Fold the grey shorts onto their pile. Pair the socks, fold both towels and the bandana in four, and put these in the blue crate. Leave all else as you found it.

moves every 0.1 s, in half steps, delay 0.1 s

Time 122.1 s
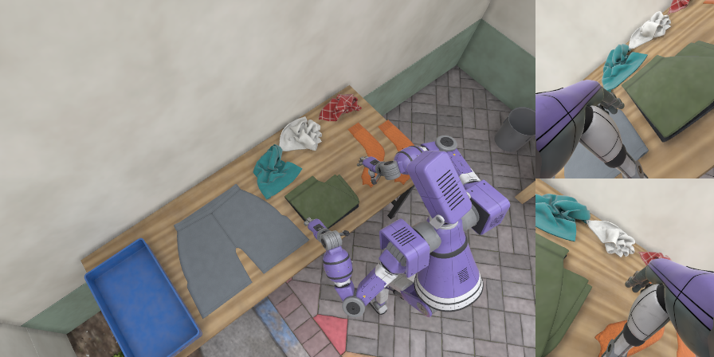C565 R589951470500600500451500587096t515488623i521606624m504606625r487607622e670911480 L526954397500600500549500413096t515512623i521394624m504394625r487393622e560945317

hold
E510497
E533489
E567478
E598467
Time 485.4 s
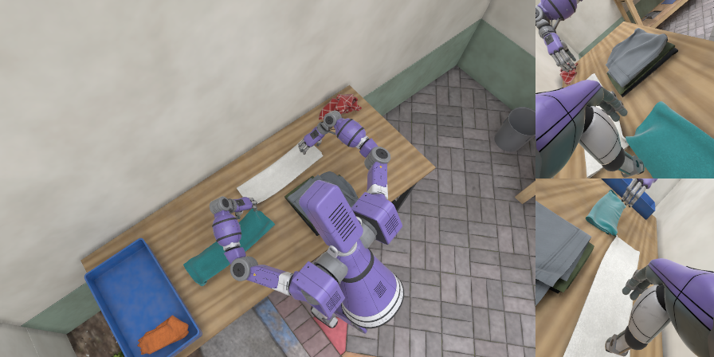C565 R520958509494599508414499450068t515505624i521589625m504589625r487589622e592913468 L440958421500600500414500449069t515495625i521411625m504411625r487411622e444920345

L501500502500502500500 B505528526
B504525523
B504521520
B503516514
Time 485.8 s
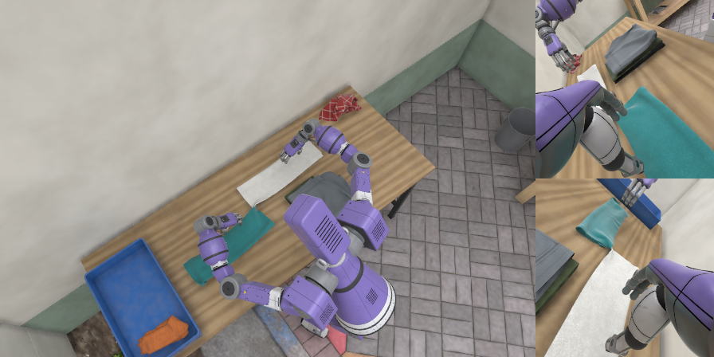C565 R497958497494599508418499443068t515505624i521589625m504589625r487589622e572913462 L424958403500600500418500443069t515495625i521411625m504411625r487411622e435920328

B502510509
R504502502500500500500 B501505505
hold
R501500502
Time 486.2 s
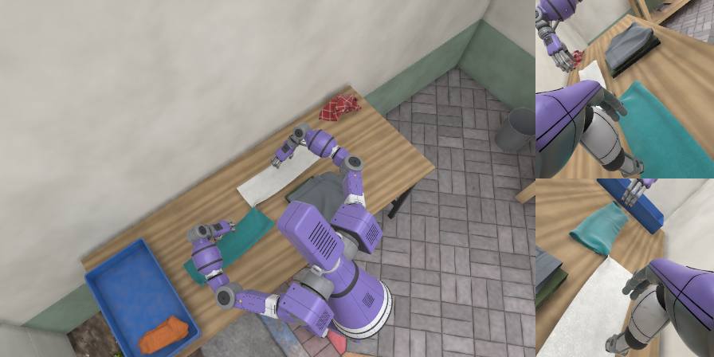C565 R488958492494599508420500440068t515505624i521589625m504589625r487590622e564913459 L418958395500600500420500440069t515495625i521411625m504411625r487411622e432920321

hold
hold
hold
R498510501 L501510497
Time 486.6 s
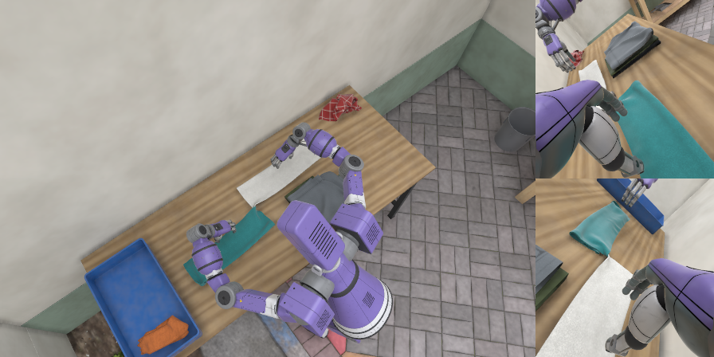C565 R488958492494599508420500440068t515505624i521589625m504589625r487590622e564913459 L418958395500600500420500440069t515495625i521411625m504411625r487411622e432920321

R498522501499498498500 L501522494500498500500
R496534501 L500534490
R493542500499498498500 L499542488500496500500
R494548502498498497500 L499550488500496500500
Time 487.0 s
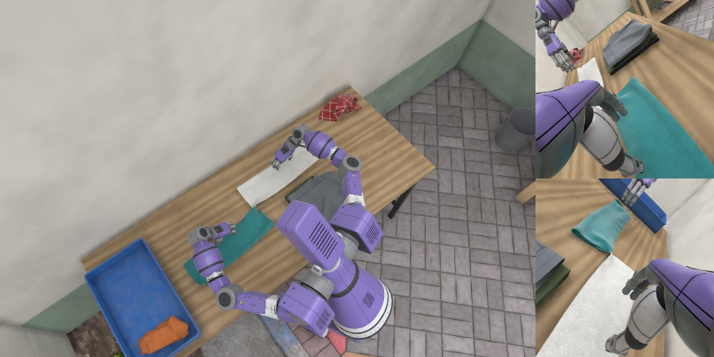C565 R488963492494600507420500439068t515505624i521589625m504589625r487590622e562915459 L419963394500600500421500439069t515495625i521411625m504411625r487411622e432922319

R494552502498498497500 L500552490500496500500
R494554502498498497500 L500554490
R496554501499498498500 L500556490500496500500
R496554501499498498500 L500556493
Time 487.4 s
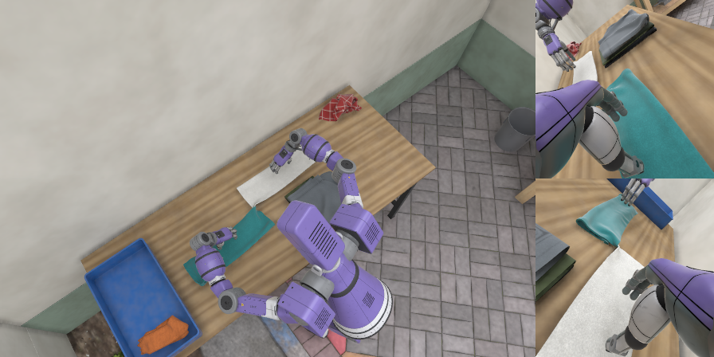C565 R486975493496600505422500438068t515505624i521589625m504589625r487590622e557919458 L419975392500600500422500437069t515495625i521411625m504411625r487411622e434927317

R496552501499498498500 L499552496500498500500
R497550502 L501548497
R498542501 L501542497
R500530500 L502530499
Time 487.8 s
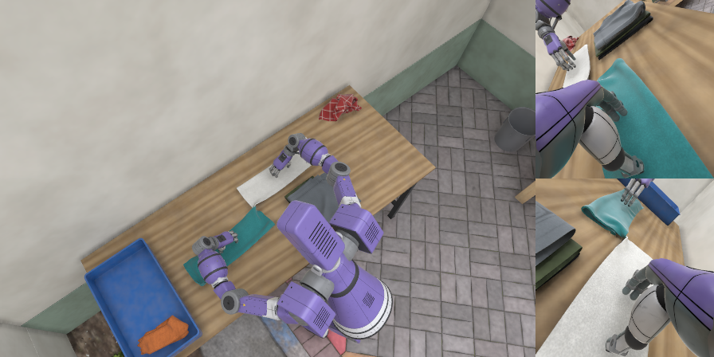C565 R486986493497600504422500437068t515505624i521589625m504589625r487590622e551923456 L419986391500600500423500436069t515495625i521411625m504411625r487411622e436932317

R500522500 L502522499
L500512500
R500502500
R500500500
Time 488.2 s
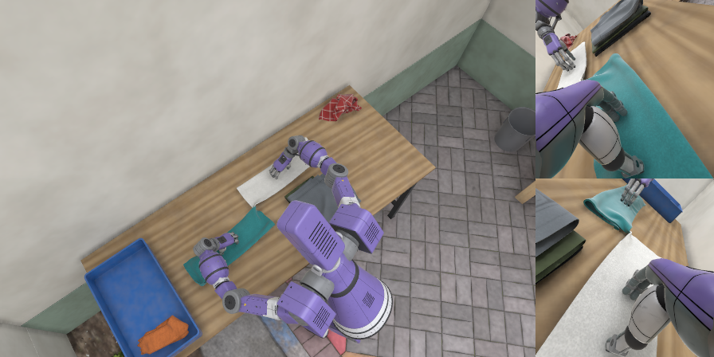C565 R486989493497600504422500437068t515505624i521589625m504589625r487590622e549925455 L419990390500600500423500436069t515495625i521411625m504411625r487411622e437933318

hold
hold
R500502500 L500504500
R500504500 L500506500
R500506500 L502508499
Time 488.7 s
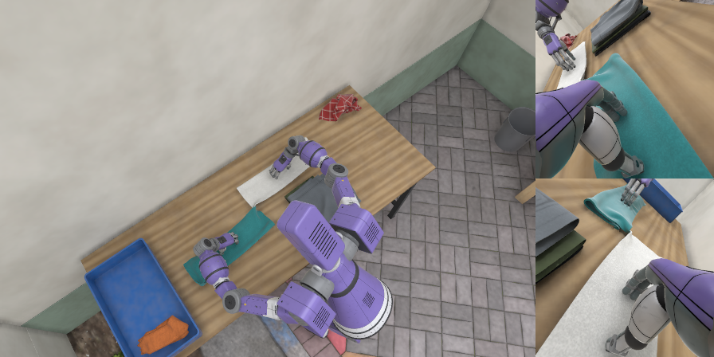C565 R486990493497600504422500437069t515505624i521589625m504589625r487590622e549925455 L419990390500600500423500436069t515495625i521411625m504411625r487411622e437933318

R498506501 L500508500
R500506500 L500508500m500499500
R500504500
R500506500 L500508500
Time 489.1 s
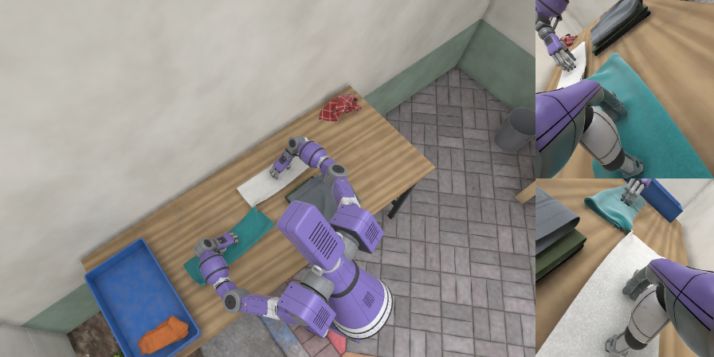C565 R486991493497600504422500437069t515505624i521589625m504589625r487590622e548925454 L419991391500600500423500436069t515495625i521411625m504411625r487411622e438934318

Rt500502500i500497500m500498500r500497500 Lt500498500i500503500m500502500r500502500
R497506499t500508500i500495500r500494500 L503508501t500495500r500506500
R496508498t501519499i500489500m500495500 L504508502t501483499i499509500m500505500
R496508498t502533495i500481499m500490499r500495500 L504508502t502468496i499517499m500509500r500505500
R496508498t503541490i499475497m500486498r500495500 L504508502t503459490i499525497m501514499r500505500
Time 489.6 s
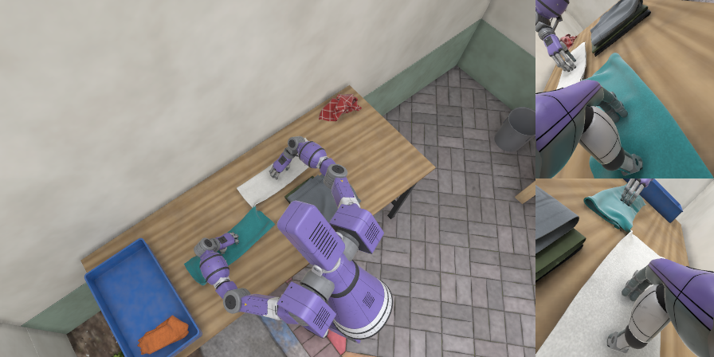C565 R485991492497600504422500437055t515514624i521584625m504585625r487584622e547925454 L419991391500600501423500436057t515487624i521416625m504414624r487416622e438934318

R496508498t503530491i499478496m500486498r500491500 L504508502t503468490i500523496m501515498r500509500
R498506497t501514495i500485497m500490499r500490500 L502508503t501484494m500513499r500510500
R498506497t500498501i500495499m500497500r500494500 L501508502t500501501i500504499m500505500r500505500
R498506497t499487505i500502501m500501502 L503506501t498514505i500497501m500500502
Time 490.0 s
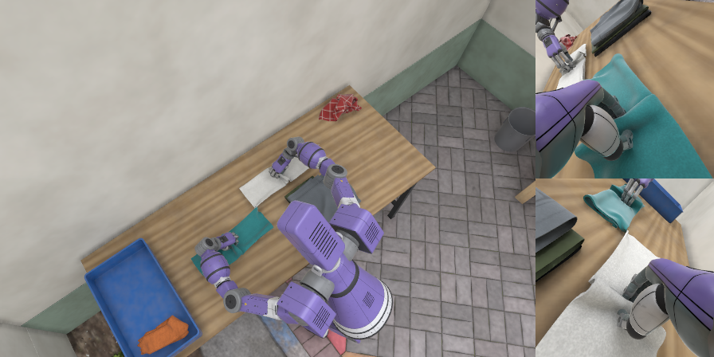C565 R484991492497600504422500437012t517542618i521567624m504570623r487574622e547926454 L420991392500600501423501436011t518457618i521434623m504429623r488425621e438934318

R496506498t498478506i500508502m500505502r500502500 L503506501t498523506i500491502m500496502r500498500
R496506498i501506502m500503502r501500500 L504508502t498520505i500493502m500497502r500501500
R496506498t499484503i501506502 L505508504t499516503i501494502m500497502
R496508498t500495501i501501501m500499501r500497500 L505510504t499505501i500499501m500500502r500502500
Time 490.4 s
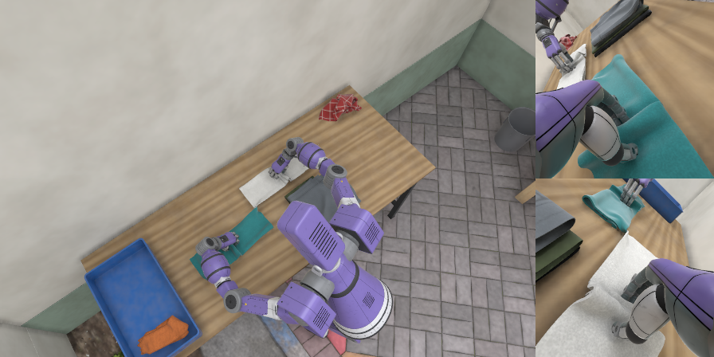C565 R483991491497600504422500437032t515524624i521570625m504573625r488574622e547926454 L421991392500600501423500436033t515477624i521429625m504429624r488426621e438934318

R495510496t500504500m500501500r500493500 L502510503t500496500i500501500m500499501r500505500
R495510496t501512498i500497499m500499500 L504510502t501487498i500504499m500501500r500505500
R495508496t502524494i499491498m500496499 L505512504t502475494i500510497m500503499
R495508496t503532489i499485496m500492498 L505510504t503467488i500516495m500506498r500503500
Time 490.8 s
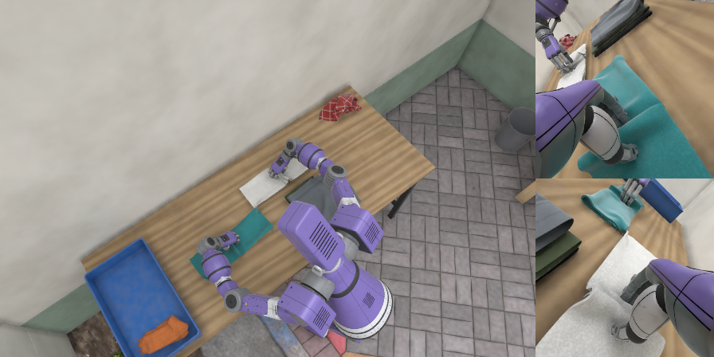C565 R482991490497600504422500437027t515527624i521568625m504571624r488568622e547926454 L422991393500600500423500436026t515473624i521432625m504431624r487431621e438935319

R495508496t504534485i499481494m500491497r500498500 L504508502t504467485i499519494m500508498r500503500
R498506497i500482494m501491498r500497500 L504508502i499516495m500508499r500503501
R498508497t504525488i500482494m501492498r500496500 L504508502t503476488i499516495
R495508496t504525487i500481493m500492498 L504510502t503475487i500517494m500508498r500503500
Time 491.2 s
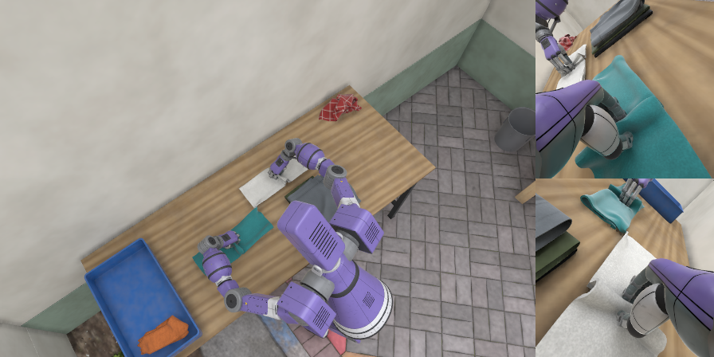C565 R481991490497600504422500437007t516541620i521563624m504564623r488565622e547926454 L423991394500600500423500436007t516459620i520438623m504436623r488435621e439935319

R494508494t503526486i499480493m500492498r500496500 L505510504t504474487i500518494m500508498r500503500
R494508494t503527486m500491498 L505510504t504473486i500519494m500508498r500503500
R497508495r500497500 L505510504i499519493m500508498
R494510494t503529485i499479492m500491497r500497500 L505510504t503471485i498520493m501509498r500502500
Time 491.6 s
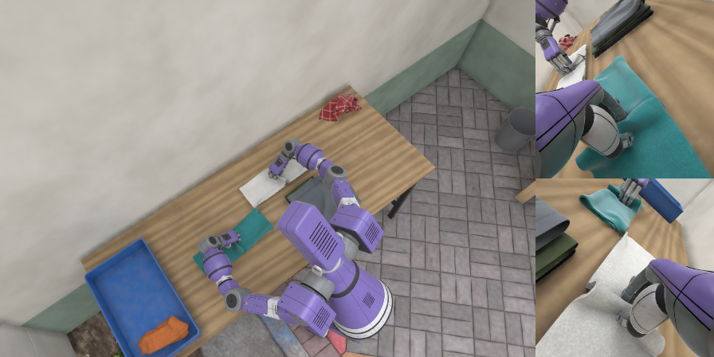C565 R480991489497600504422500437006t516541621i521562624m504562624r488562622e547926454 L424991395500600501423500436005t517459621i522439624m504438623r488439621e439935319

R494510494 L505510504499500498500i498520492m501509497r500502500
R494508494 L505510504
Rt503530484i498478491m501491496r500498500 L505510504t504469484i500521492m500509497r500502500
hold
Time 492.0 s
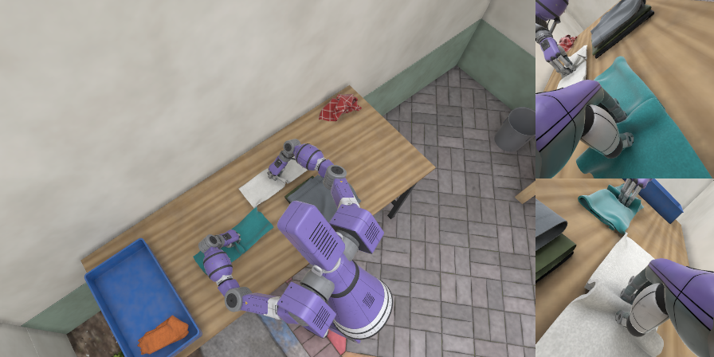C565 R480991488497600504422500437005t517541621i522562625m504562624r488560622e547927454 L424991395500600501423500436005t516459622i520439625m504439624r488441621e439935320

Lt504469483i499522491
Rm500490496 Lm501510497r500501500
Lt504468482m501510496
Lr500501500
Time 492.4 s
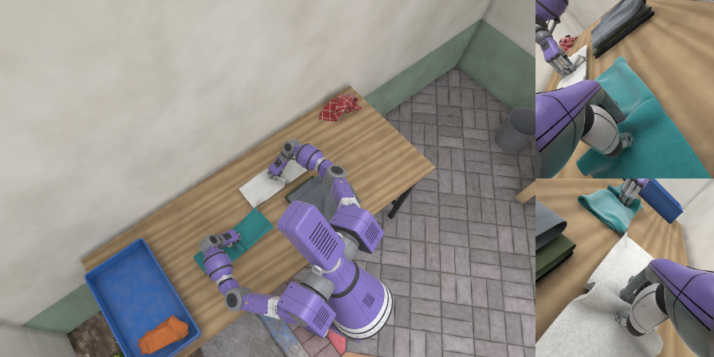C565 R479991488497600504422500437005t518541622i523562625m505562624r488559622e547927454 L424991395500600501423501436005t515459622i518439625m504440624r488442621e439935320

L502510499
Rt503531483
R501506497 L502508499i503523491
R499494498r500498499 L503496501
R496478498 L504480502r500501500
R492464496m500490496 L506464506t501467482i491520491m500510496r500502500
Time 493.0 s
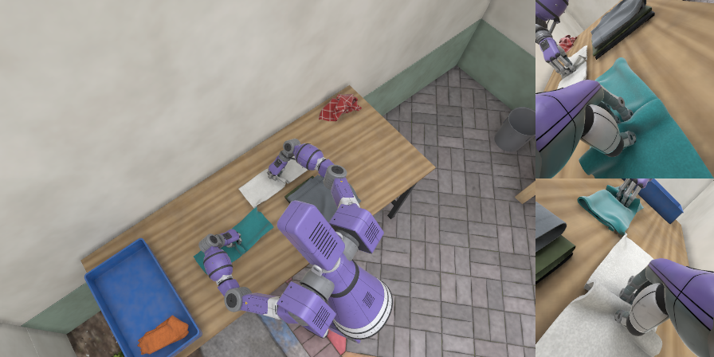C565 R479990488497600504422500437005t518542622i524562625m505562624r488558622e547926454 L425990395500600500423500436004t519460622i530442625m505440624r488443621e439935319

R490456492i496477491 L510454508i489518492m500511496
R485454488 L513452513497498499500i492520491
R481450486m500490496 L516452516t506467482i499523490
R479452483497500499500t504531483i500476490r500499500 L521454520500500500500i498523490
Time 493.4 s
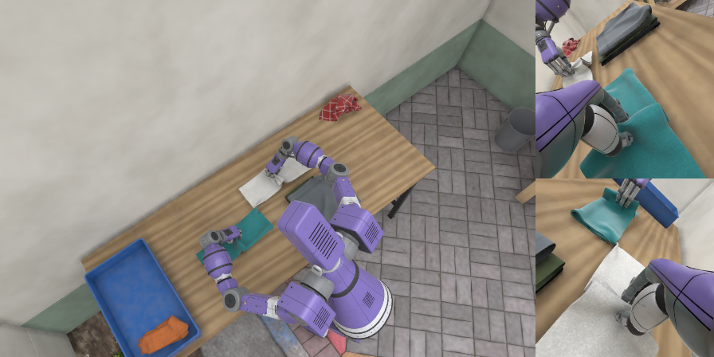C565 R476980486497600504422501437004t516542622i520562625m504561624r488557621e549924455 L427980398500600499424500435004t516459622i524440625m504439625r487444622e437933319

R477454480m501490496 L523454520m500512495r500502500
R473454477t503532482 L526454524t503466481
R473456477t501532482i490480491m500490496r500498500 L527456525
R471458479i489481492 L527458525499502498500i494523490
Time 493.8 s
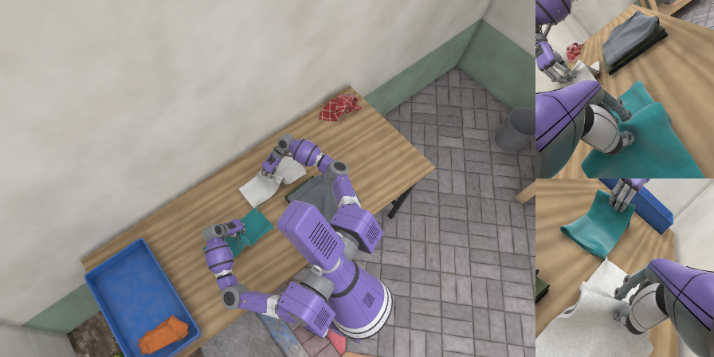C565 R471970482497600503422500437002t520542622i531558625m505559624r488556621e549921456 L432970402500600499424500435003t517458623i526440625m503440625r487445622e437930321

R472460480501502502500i491479491 L525460522
R475464481i497476490 L523464520500502500500
R479470483t505531482 L521468520i499525489m502512495
R484478487e492488503 L516478513
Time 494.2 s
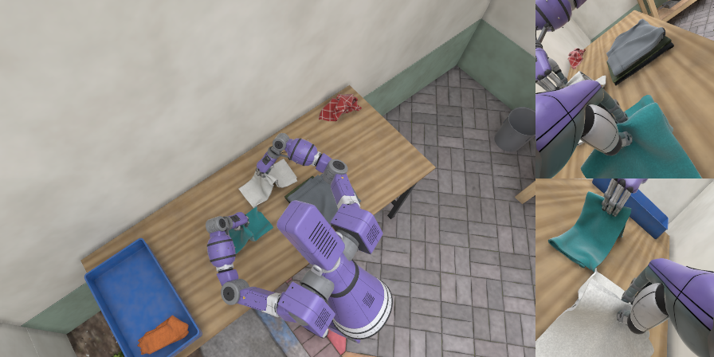C565 R465961478497600504422500438001t515543622i517562625m502559624r488555622e547919457 L438962407500600499423500437003t514458623i520439626m502440625r487445622e436927326

R489484491 L511486509
R495492496500502500500 L506492506
hold
R500500500
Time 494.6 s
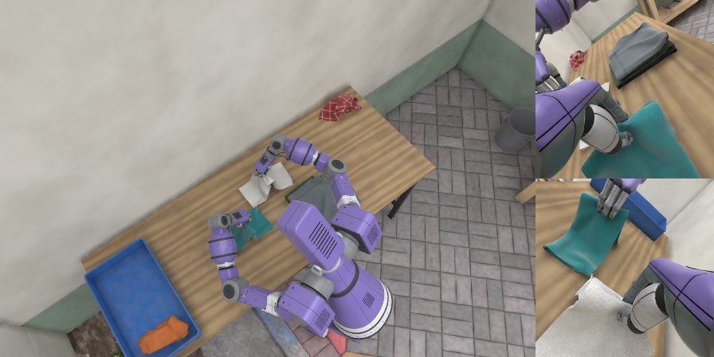C565 R463959476497600504421500439001t515543622i517562626m502558624r488555622e545917457 L440959409500600499423500437003t514458623i521439626m503440625r487445622e436926328

hold
Rm502491496 L500500500
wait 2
R495492496 L506492506500502500500
R487482492 L514482510e498486508
R480474485 L520474515500502500500e497484514
R475468478502502499500 L525468519501504502500e501484519
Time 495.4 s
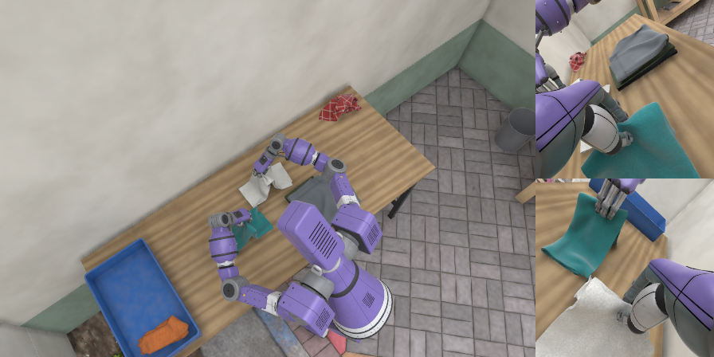C565 R462957475497600504421500439001t515543622i517562626m502558624r488555622e545916457 L441957410500600499422500437003t514458623i521439626m503440625r487445622e436925329

R472462476 L530462523
R467456476501502502500 L531456525500504500500
R470460477 L527458523500504500500
R469456475501502502500 L527456523
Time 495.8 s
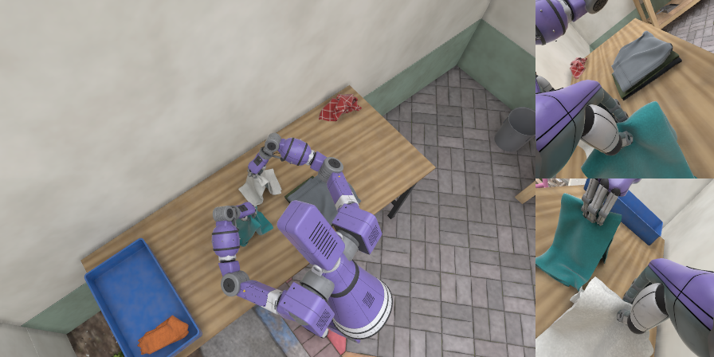C565 R456949470497600505420501440001t515543622i517562626m502558624r488555622e540914457 L447949415500600499420499439003t515458623i521439626m503440625r487445622e437921334

R470456477 L527456523502502499500
R469458475500502500500 L528458524502504499500
R468458478500504500500 L526458524
R467456476498504501500 L523456520500502500500
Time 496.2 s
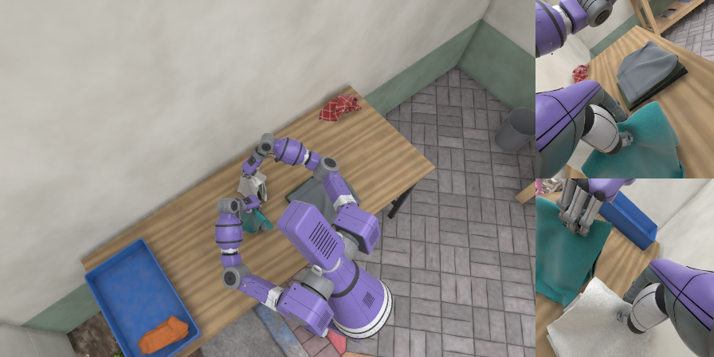C565 R449940465497600505420500441001t515543622i517562626m502558624r488555622e535910456 L453940420500600500419500441003t515458623i521439626m503440625r487445622e438917340

R469456475498504501500 L516456516500504500500
R470458477500504500500 L508458512
R469458480501508502500 L499458506499506503500
R469458480499510503500 L493458500501510504500
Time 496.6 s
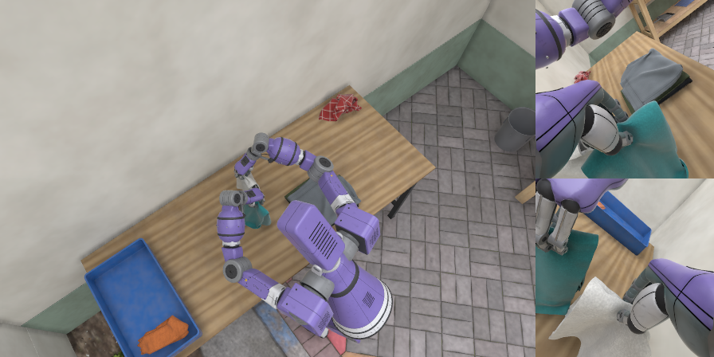C565 R442930460496600505418500443001t515543622i517561626m502558624r488555622e528906455 L457930424500600500418500443003t515458623i521439626m503440625r487445622e440911346

R468458481498510504500 L486458497502512506500e494454506
R467458484498512504500 L478458493501512504500e491446501
R467456484498512504500 L471456489499510506500e492446498
R468456485498512504500e480472492 L464458486499510506500e494446494
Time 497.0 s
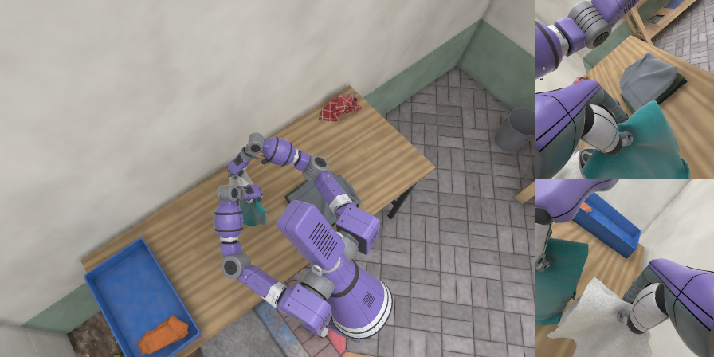C565 R435921456495600504414497450002t515543622i517561626m503559624r488555622e523902453 L454921423497600501413497450003t515458623i521439626m504440625r487445622e439901347

R468458488499512506500 L457458483501512504500e494446492
R469458490499510506500 L452456479501512504500e497444488
R471464489498510504500 L453464476499510506500
R476468492499508503500r500499500 L458470480501508504500
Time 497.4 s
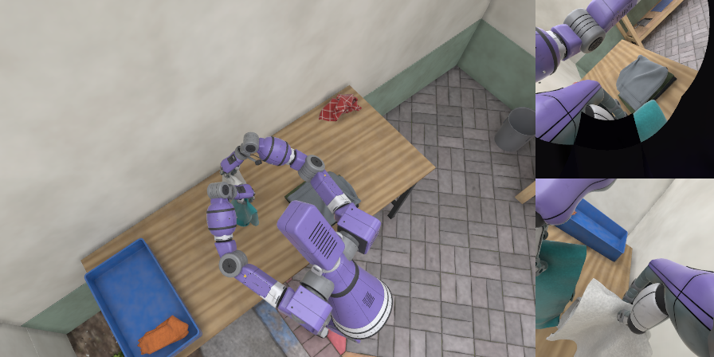C565 R428912453492600503410494457002t514543622i517561626m503559624r488555622e517896450 L445912419493600501409494458003t516459623i521439626m504441625r487445622e438890346

R482478495499506503500 L466476485e501472497
R488484496499504503500 L472482487499504503500e501468494
R494490499
R497496499500502500500 L496498498r500501500
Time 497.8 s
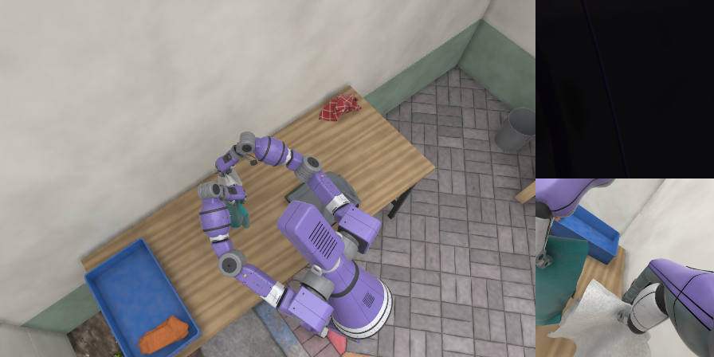C565 R424907452490599503408492461002t514543622i517561626m503559624r488555622e514892448 L437907416491600502408493462003t516459623i521439626m504441625r487445622e438883345

Rm502490496
hold
hold
hold
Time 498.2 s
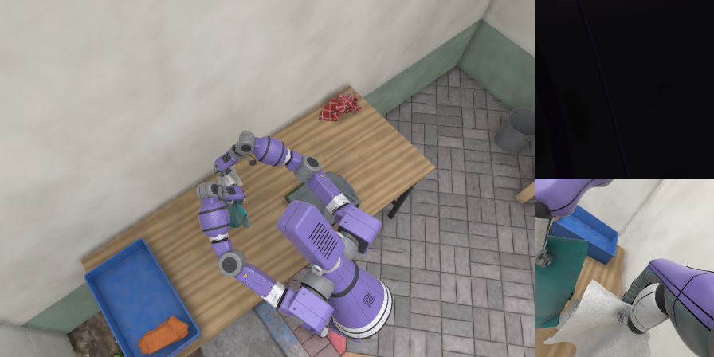C565 R423906452490599503408492462002t514543622i517561626m503559624r488555622e514892448 L436906415491600502408492462003t516459623i521439626m504441625r487445622e438882345

Ri502475489
hold
hold
Rm501489495 B501501500
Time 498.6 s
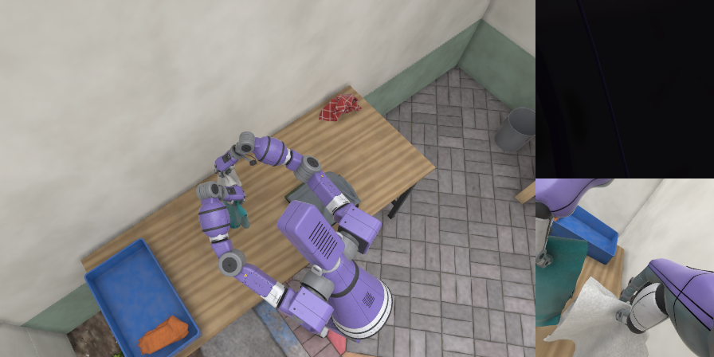C565 R423906452490599503408492462001t517543622i525560626m504559625r488555622e514892448 L436906415491600502408492462003t516459623i521439626m504441625r487445622e438882345

Rt502532482i493477490 B502503501
B503507502
B504510503
Ri496475489r500499500 B506512503
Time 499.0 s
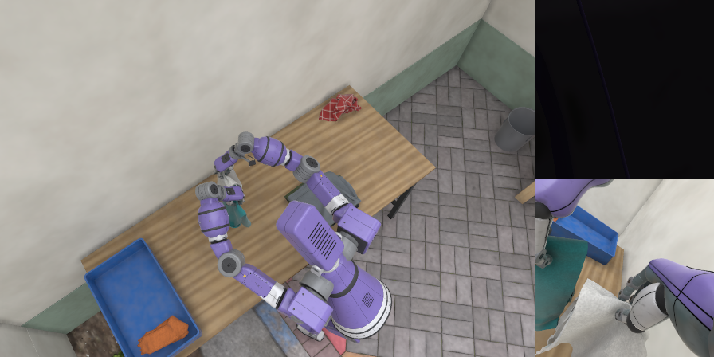C565 R422906451490599503408492462001t517544622i524561626m504559624r488554622e512892447 L435906415491600501408492462003t516459623i521439626m504441625r487445622e437882344

B507515504
Rt504532481 B508518505
Ri500473489 B509520506
B511522506
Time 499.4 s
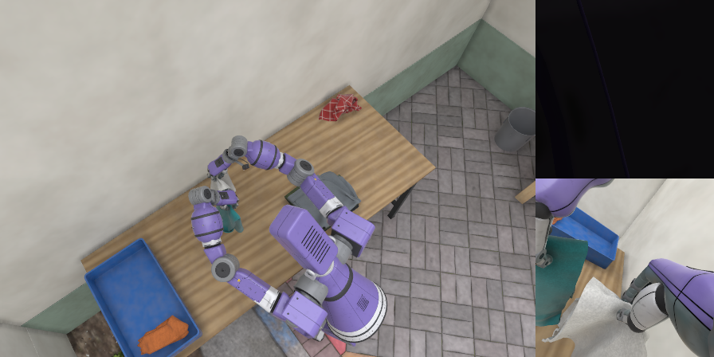C565 R415907446490599503409492460001t515544622i518562626m504558624r488554622e505892443 L428906410491600501408492461003t516459623i521439626m504441625r487445622e430882339

B512524507
Rm500489495 B512526508
Rr500499500 B513529508
B514531508
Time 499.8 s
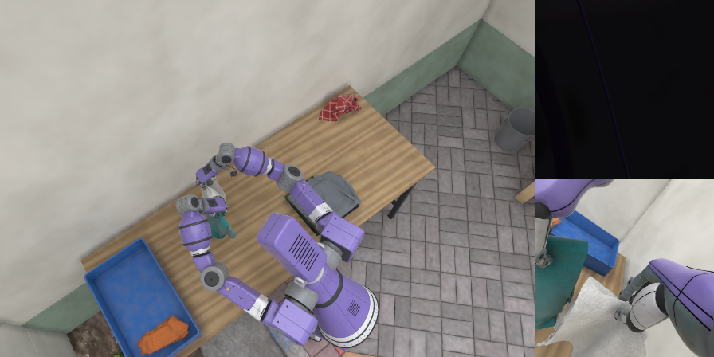C565 R402907437490599503409492459001t518544622i524561626m504559624r488554622e492892436 L416907401491600501409492459003t516459623i521439626m504441625r487445622e420882331

B515533509
B516533510
B517535510
B517536510
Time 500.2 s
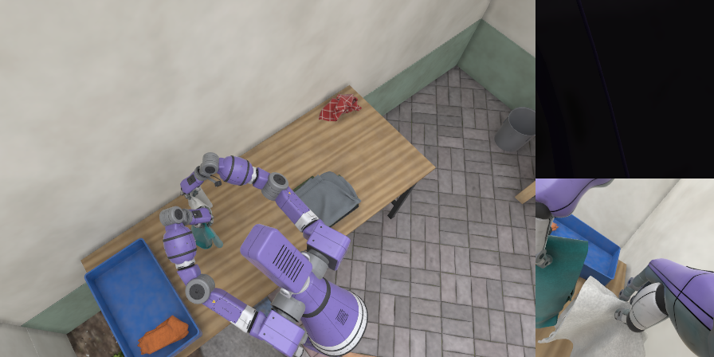C565 R386906425490599502411492456001t518543622i524561626m503558624r488553622e476892427 L401906390491600501410492456003t516459623i521439626m504441625r487445622e407882319

B517538511
B518538511
B518539511
B518539511
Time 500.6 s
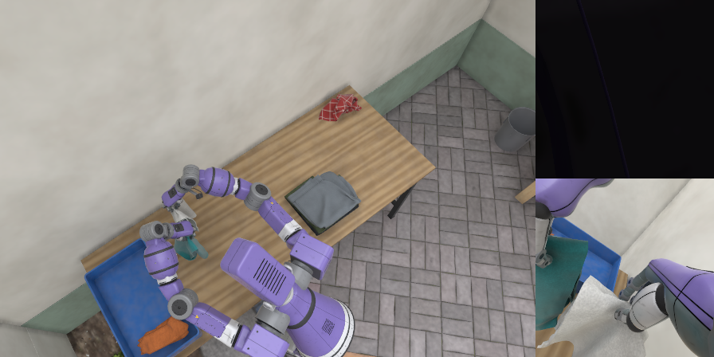C565 R368906411490599502412492453001t519544622i524561626m503558624r488553622e458892415 L384906375491600501412492454003t516459623i521439626m504441625r487445622e392882306

B519540511
Rt502533481 B519539511
B519540512
B518540511
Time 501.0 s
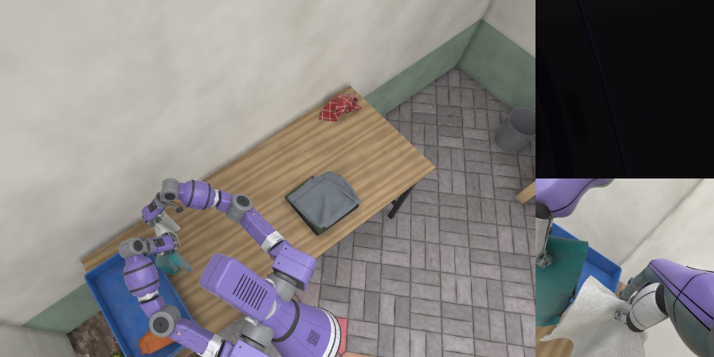C565 R349906395490599502414492450001t519544622i524561626m503558624r488553622e439892403 L366906360491600500413492451003t515459623i521439626m504441625r487445622e377882291

B517539511
B518539511
B518538511
B517537510
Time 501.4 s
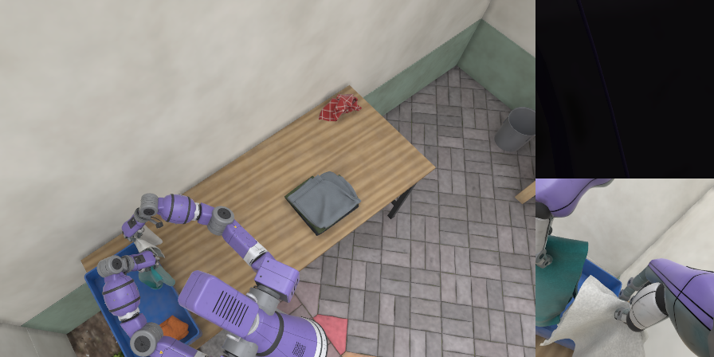C565 R331906378490599501415492447001t519544623i524561627m503558624r488553622e421892389 L349906344491600500415492448003t515459623i521439626m504441625r487445622e363882275

B516534510
B516533510
B515533509
Rm501489496 B514531508
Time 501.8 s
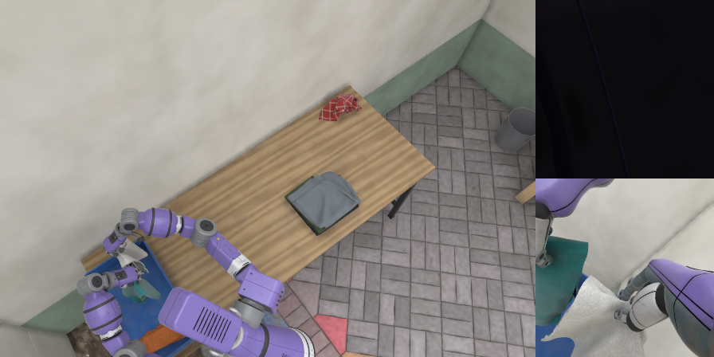C565 R315906363490599501417492445001t519544623i524561627m503558624r488553622e404892377 L334906330491600500417492445003t515459623i521439626m504441625r487445622e350882261

B514529508
Rm501489495r500499500 B513526508
Rt502534480i495473488 B511524507
B510522506
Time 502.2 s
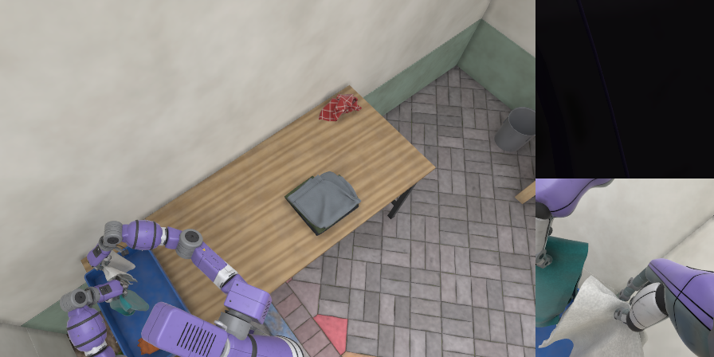C565 R302906350490599501418492443000t519544623i524561627m503557625r488553622e391892366 L322906317491600500418492443003t515459623i521440626m504441625r487445622e339882249

B509520506
B508517505
B507515504
B506512503
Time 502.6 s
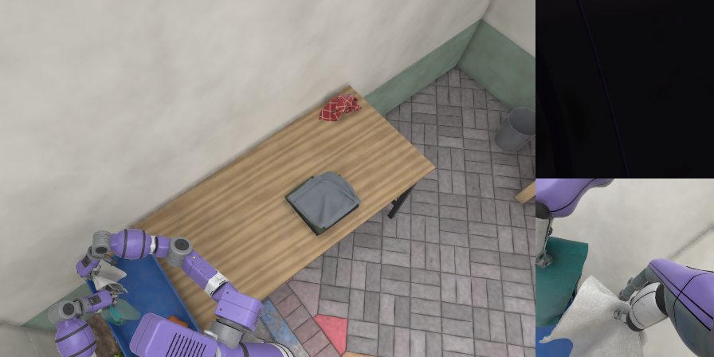C565 R293906341490599501419492441000t519544623i524561627m503557625r488552622e382892358 L314907308491600499419492442003t515459623i521440626m504441625r487445622e333882240

B505510503
B503507502
B502504501
hold
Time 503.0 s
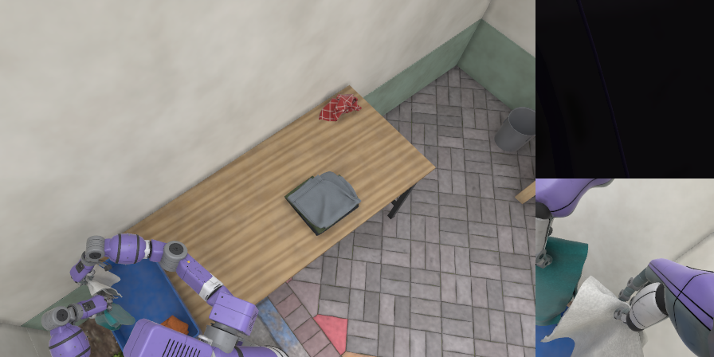C565 R289907336490599501420492441000t519544623i524561627m503557625r488552622e378892354 L310907304491600499420492441003t515459623i521440626m504441625r487445622e329882236

hold
hold
hold
hold
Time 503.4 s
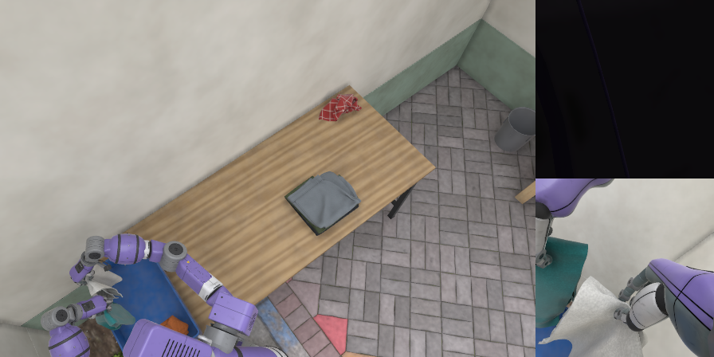C565 R289906336490599500420492441000t519544623i524561627m503557625r488552622e377892354 L310906304491600499420492441003t515459623i521440626m504441625r487445622e329882236

hold
hold
R495508498 L497508497
R489516493 L494520494499500503500
